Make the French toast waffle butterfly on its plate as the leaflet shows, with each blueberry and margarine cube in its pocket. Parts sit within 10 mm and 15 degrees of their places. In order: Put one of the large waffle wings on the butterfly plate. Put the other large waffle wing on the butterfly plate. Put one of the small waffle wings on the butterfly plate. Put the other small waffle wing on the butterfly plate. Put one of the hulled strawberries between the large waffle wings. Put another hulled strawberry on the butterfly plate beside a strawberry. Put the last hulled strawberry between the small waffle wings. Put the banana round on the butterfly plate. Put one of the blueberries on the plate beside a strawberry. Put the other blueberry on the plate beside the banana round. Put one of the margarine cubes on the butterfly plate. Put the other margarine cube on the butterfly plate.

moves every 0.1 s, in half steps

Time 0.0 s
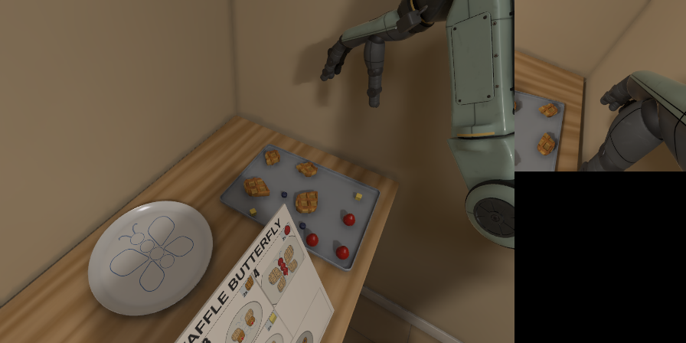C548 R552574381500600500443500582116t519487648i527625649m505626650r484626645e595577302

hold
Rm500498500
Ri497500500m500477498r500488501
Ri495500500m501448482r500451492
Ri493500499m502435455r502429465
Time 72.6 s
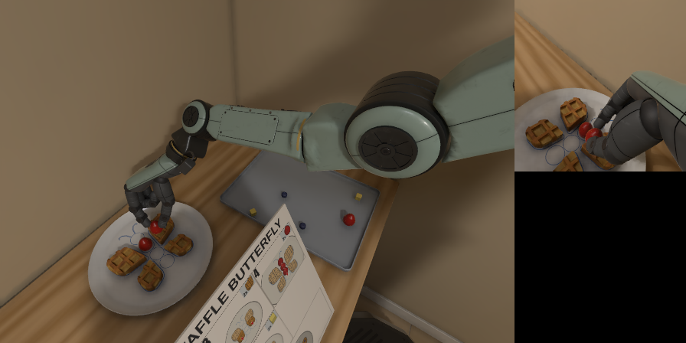C548 R442629328498591459400500506006t520538649i521573651m508553580r487551571e540547310

hold
hold
R498504483
R497508467
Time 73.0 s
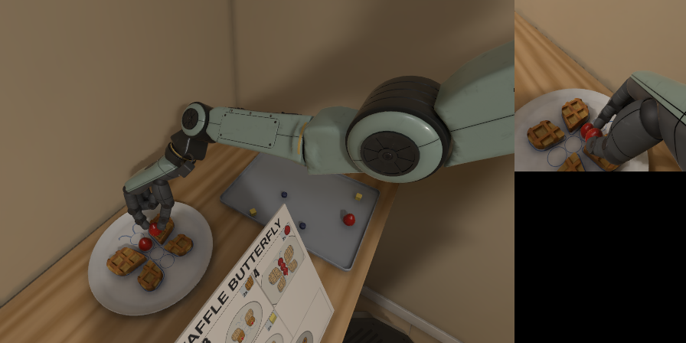C548 R441630325497591460400500506006t520538649i521573651m508553580r487551571e541548309

R498516458
R497522456
R498532469
R498536486
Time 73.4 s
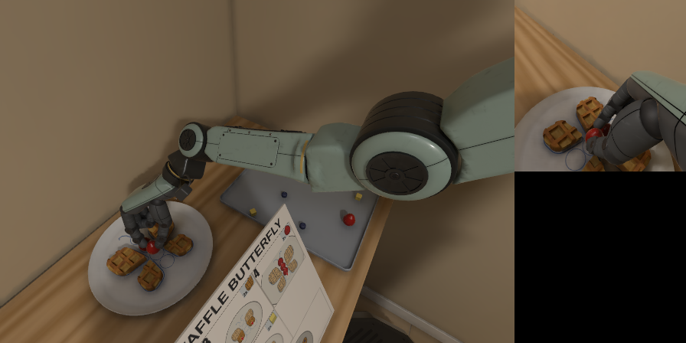C548 R441636317498591460400500506006t520538649i521573651m508553580r487551571e541550305

R497530497
R500522500
R501510501
hold
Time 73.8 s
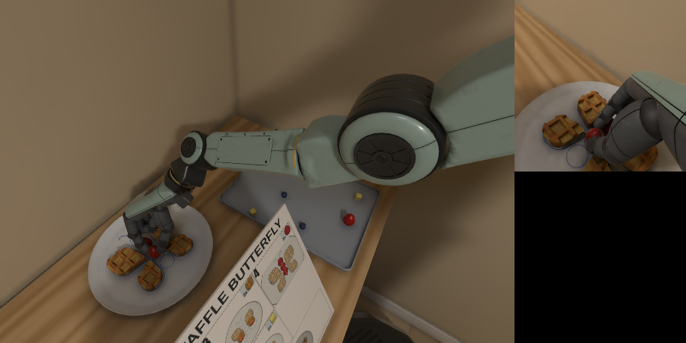C548 R441640317497591459400500506006t520538649i521573651m508553580r487551571e537546307

hold
hold
Rt501504499i500496499
Rt500501500i500499500
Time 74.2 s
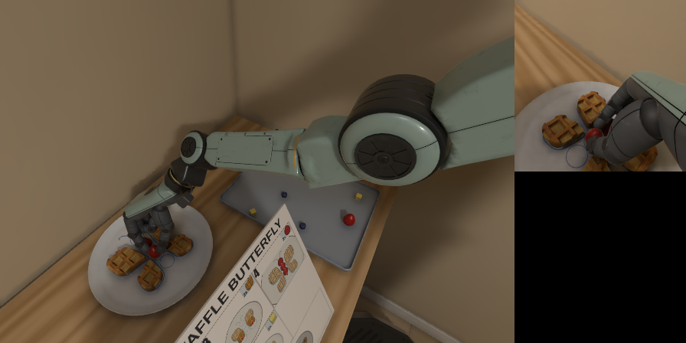C548 R441640317497591460400500506006t520538649i521573651m508553580r487551571e537546307

Rt500499500i500501500
hold
Rt500499500i500501500
Rt500499500i500501500
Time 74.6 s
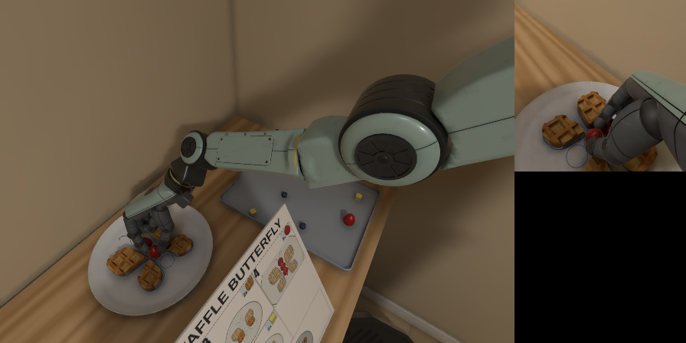C548 R441640317497591460400500506008t520536649i521574651m508553580r487551571e537546307

Rt500497500i500503500
Rt500497500
Rt500498500i499503500m500500503r500499503
Rt500501500m500501504r500498505
Rm500501505r500499506
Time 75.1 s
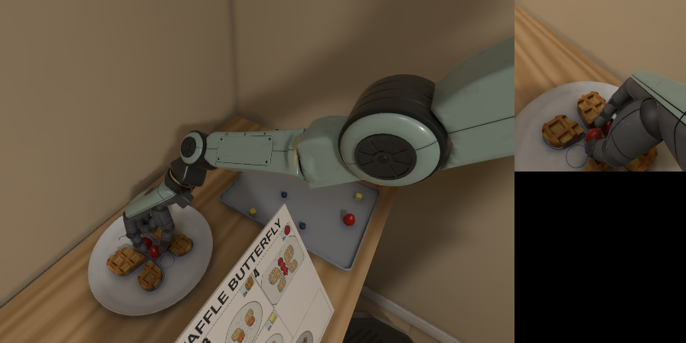C548 R441640317497591460400500506013t520534649i521578651m508553582r487549574e537546307

Ri500500499m500501504r500499505
R500496500i500499499r500500504
R500482500m500500503
R503466500r500500501
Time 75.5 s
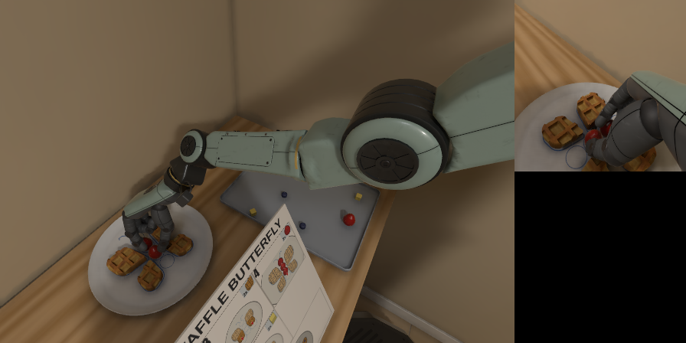C548 R441638317497591460400500506011t520535649i521577650m508553586r487549579e539548306

R513460502m500500502
R524458505m500500502
R539462510499498499500m500499502
R560472514
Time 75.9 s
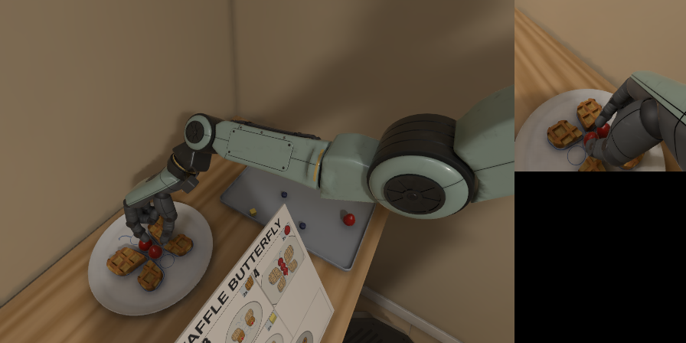C548 R446629319498592460400500506011t520535649i521577650m508553589r487549579e549556302

R579482519500498500500
R596488522
R608492527501498499500
R612496529501500499500
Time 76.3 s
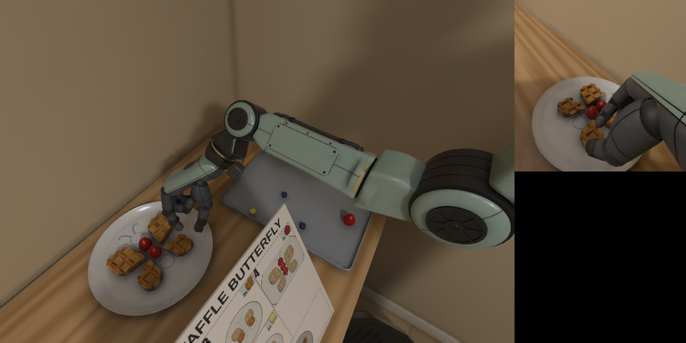C548 R466625324497592462400499505011t520535649i521577650m508552590r487549579e566566297

R611498527
R611500527500502497500
R612500529501504499500
R614500527501504499500
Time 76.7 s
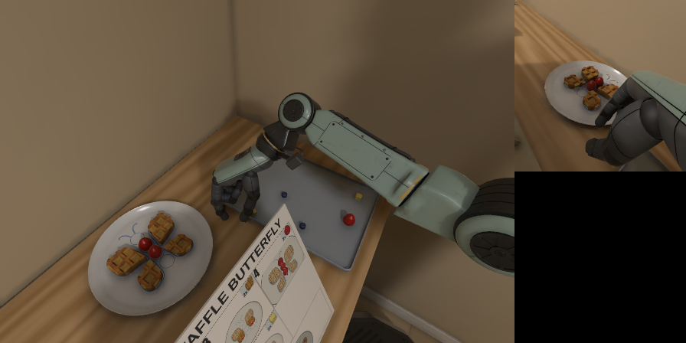C548 R488625329496593463400499508011t520535649i521577650m508552590r487549579e582572290

R614500527500506497500
R612502529500508497500
R611504530500510497500
R612504529500512497500
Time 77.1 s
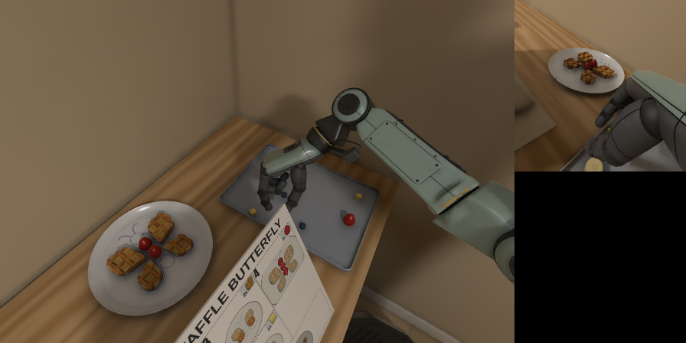C548 R516624336494593464401499515011t520535649i521577650m508552590r487549579e593574282

R612504529503512497500
R612506529503514497500
R612506529500516497500
R610506526500518497500
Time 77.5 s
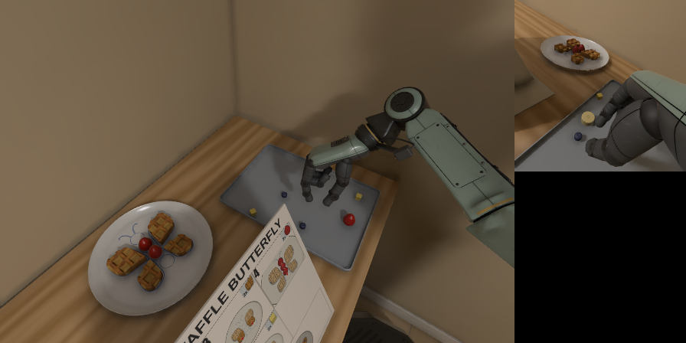C548 R541625342490594467404499527011t520535649i521577650m508552590r487549579e598575275

R604508526500520497500
R590510522500518497500
R574512520500514497500
R555514514499510496500
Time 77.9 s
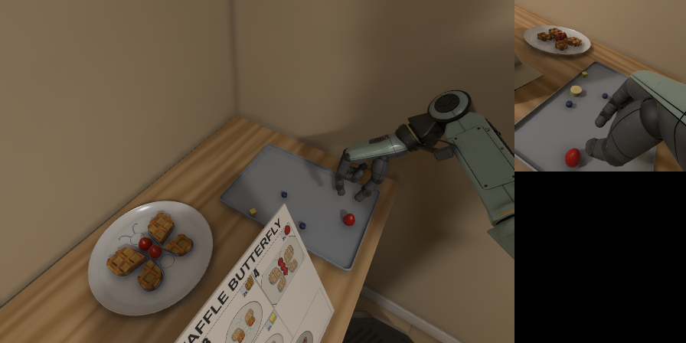C548 R561627347485594469408499540011t520535649i521577650m508552590r487549579e599575272

R537516510500506497500
R520512506
R507506502500502497500
hold
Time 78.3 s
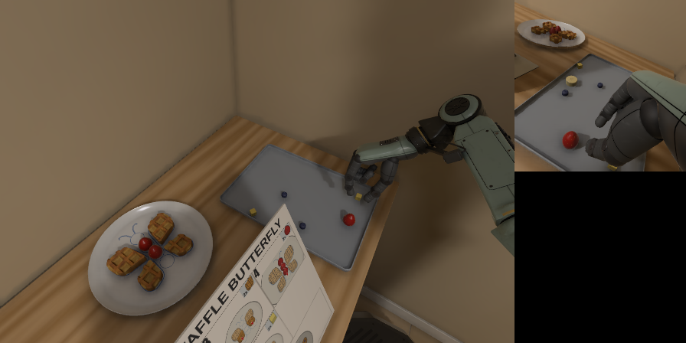C548 R566629348485594469410500543011t520535649i521577650m508552590r487549579e599575272

hold
R493504487493500504500t500499499i500501500
R487510474486500508500t500496499i500504500
R484520468481500509500t500496500
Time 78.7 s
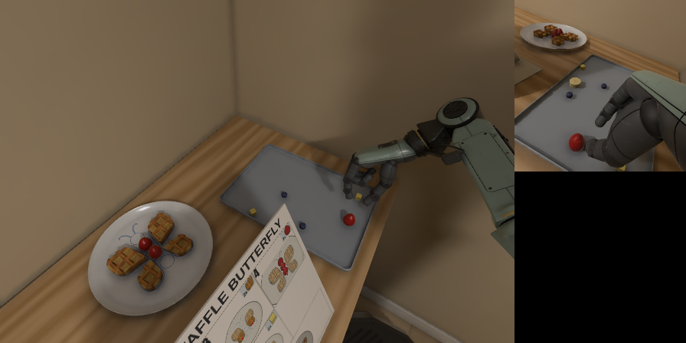C548 R564630345483592464410500543012t520534648i521578650m508552590r487549579e599575271

R483528467479498509500i499503500
R488536478483500508500
R496538493489500505500
R500532500
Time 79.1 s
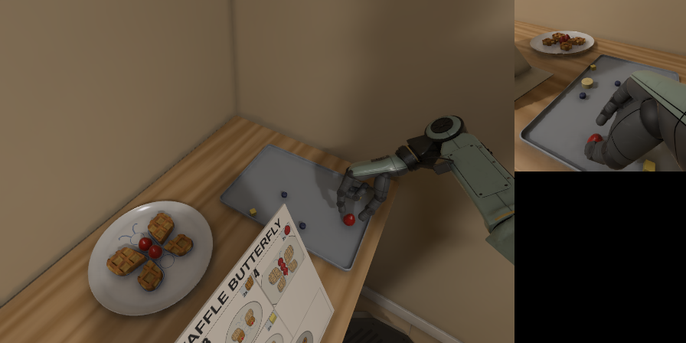C548 R561636340478585453410500543017t520531649i520581650m508552590r487549579e600575274

R500522500
R500510500
hold
R500500500
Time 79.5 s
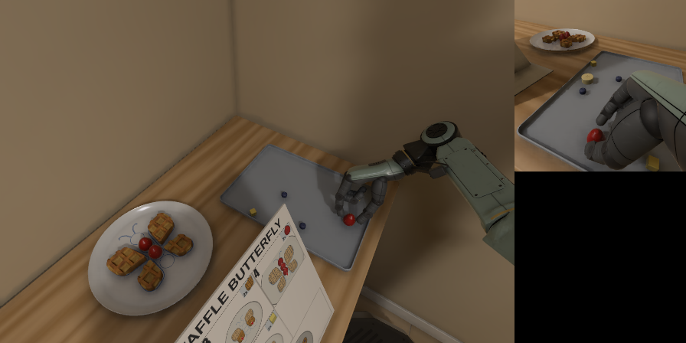C548 R561640340477585452410500543017t520531649i520581650m508552590r487549579e600575275

hold
Rt500503500i500499500
Rt500507500i501496500
hold
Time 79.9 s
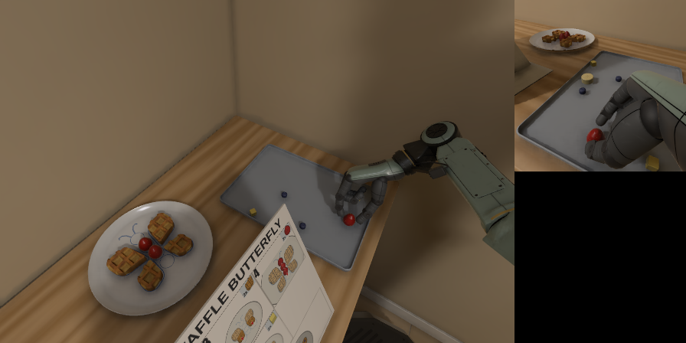C548 R561640340478585452410500543015t520532649i520580650m508552590r487549579e600575275

Rt500506500i501496500
Rt500505499i500496500
Rt500505499i500496500
Rt500501500i500499500
